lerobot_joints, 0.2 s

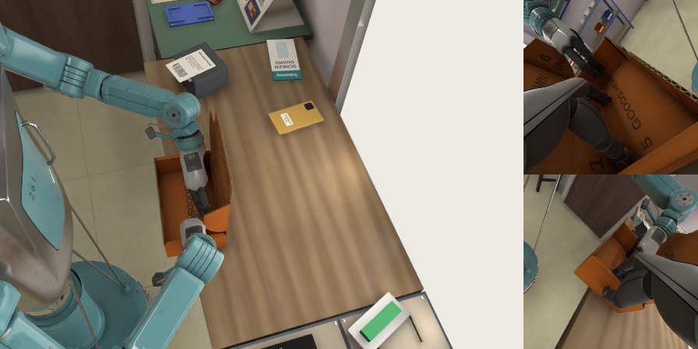R joints 25 31 -40 106 59 -69 -46, 387 -98 842, 8 0 -100, 8 100 1, 25, tips 19 51 119, 21 87 127, 5 95 126. L joints 31 21 -42 90 60 -67 -61, 430 56 814, 15 -3 -99, 4 100 -3, 96, tips 12 11 123, 21 -99 126, 4 -100 125. Torso joints 356. Base. Camera 330 -554 1883, 21 49 -84, 95 -29 6
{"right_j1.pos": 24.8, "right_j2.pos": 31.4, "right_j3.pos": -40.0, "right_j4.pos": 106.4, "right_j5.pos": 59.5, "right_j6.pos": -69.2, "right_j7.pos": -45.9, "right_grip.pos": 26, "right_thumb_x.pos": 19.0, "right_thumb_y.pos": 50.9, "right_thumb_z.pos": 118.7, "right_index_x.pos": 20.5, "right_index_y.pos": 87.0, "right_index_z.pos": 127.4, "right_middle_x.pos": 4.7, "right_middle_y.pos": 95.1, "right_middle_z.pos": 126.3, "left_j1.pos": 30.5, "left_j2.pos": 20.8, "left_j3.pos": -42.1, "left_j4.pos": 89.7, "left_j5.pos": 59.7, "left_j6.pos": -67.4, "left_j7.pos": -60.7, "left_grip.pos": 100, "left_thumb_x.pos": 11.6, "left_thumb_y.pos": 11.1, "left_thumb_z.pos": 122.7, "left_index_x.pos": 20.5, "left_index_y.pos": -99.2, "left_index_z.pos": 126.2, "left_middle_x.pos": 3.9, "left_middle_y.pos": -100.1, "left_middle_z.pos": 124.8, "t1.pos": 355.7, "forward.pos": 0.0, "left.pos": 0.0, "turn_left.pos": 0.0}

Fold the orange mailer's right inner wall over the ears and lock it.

{"right_j1.pos": 23.9, "right_j2.pos": 30.7, "right_j3.pos": -40.7, "right_j4.pos": 104.4, "right_j5.pos": 58.3, "right_j6.pos": -67.4, "right_j7.pos": -46.8, "right_grip.pos": 11, "right_thumb_x.pos": 19.2, "right_thumb_y.pos": 53.6, "right_thumb_z.pos": 117.9, "right_index_x.pos": 20.5, "right_index_y.pos": 84.8, "right_index_z.pos": 127.4, "right_middle_x.pos": 4.2, "right_middle_y.pos": 94.0, "right_middle_z.pos": 126.4, "left_j1.pos": 30.3, "left_j2.pos": 20.5, "left_j3.pos": -42.5, "left_j4.pos": 88.1, "left_j5.pos": 59.4, "left_j6.pos": -67.1, "left_j7.pos": -61.3, "left_grip.pos": 97, "left_thumb_x.pos": 14.9, "left_thumb_y.pos": 7.9, "left_thumb_z.pos": 123.9, "left_index_x.pos": 21.6, "left_index_y.pos": -101.7, "left_index_z.pos": 125.3, "left_middle_x.pos": 4.0, "left_middle_y.pos": -101.8, "left_middle_z.pos": 125.1, "t1.pos": 355.1, "forward.pos": 0.0, "left.pos": -0.2, "turn_left.pos": 0.0}
